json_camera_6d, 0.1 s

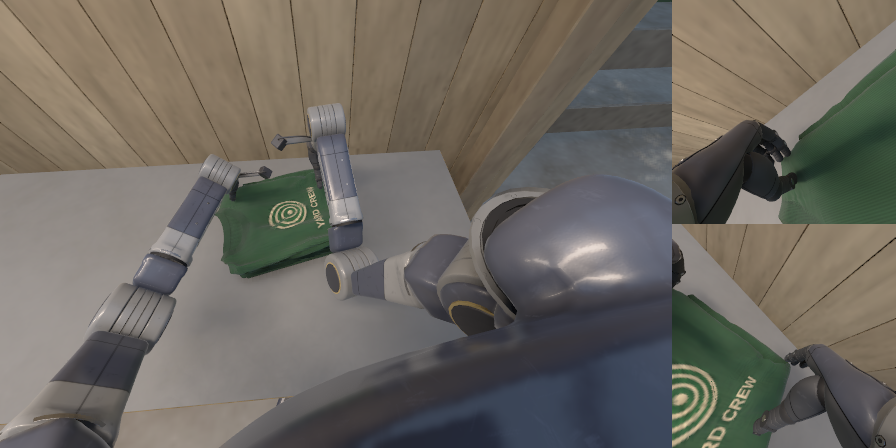R -48 -152 727, 7 62 78, -25 -75 62, 96, tips 26 -6 125, 21 107 124, 4 110 125, -13 112 120, -30 107 100. L -317 -96 766, -22 52 83, 32 84 -44, 24, tips 15 -27 124, 21 -67 125, 4 -66 125, -13 -67 122, -28 -69 109. Base. Head -28 58. Camera 687, 0 -53 -85
{"right": {"position": [-0.048, -0.152, 0.727], "rotation": [-0.966, 0.237, -0.106, -0.251, -0.746, 0.617], "gripper": 0.096, "thumb": [0.026, -0.006, 0.125], "index": [0.021, 0.107, 0.124], "middle": [0.004, 0.110, 0.125], "ring": [-0.013, 0.112, 0.120], "little": [-0.030, 0.107, 0.100]}, "left": {"position": [-0.317, -0.096, 0.766], "rotation": [0.921, -0.169, 0.350, 0.321, 0.838, -0.441], "gripper": 0.024, "thumb": [0.015, -0.027, 0.124], "index": [0.021, -0.067, 0.125], "middle": [0.004, -0.066, 0.125], "ring": [-0.013, -0.067, 0.122], "little": [-0.028, -0.069, 0.109]}, "base": [0.000, 0.000, 0.000], "head": [-0.489, 1.014]}

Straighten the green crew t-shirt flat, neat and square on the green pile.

{"right": {"position": [-0.048, -0.152, 0.727], "rotation": [-0.966, 0.237, -0.106, -0.251, -0.746, 0.617], "gripper": 0.096, "thumb": [0.016, -0.012, 0.123], "index": [0.021, 0.106, 0.124], "middle": [0.004, 0.106, 0.125], "ring": [-0.013, 0.107, 0.121], "little": [-0.028, 0.104, 0.102]}, "left": {"position": [-0.317, -0.097, 0.766], "rotation": [0.921, -0.169, 0.350, 0.321, 0.838, -0.441], "gripper": 0.024, "thumb": [0.015, -0.027, 0.124], "index": [0.021, -0.066, 0.125], "middle": [0.004, -0.066, 0.125], "ring": [-0.013, -0.067, 0.122], "little": [-0.028, -0.069, 0.109]}, "base": [0.000, 0.000, 0.000], "head": [-0.488, 1.014]}
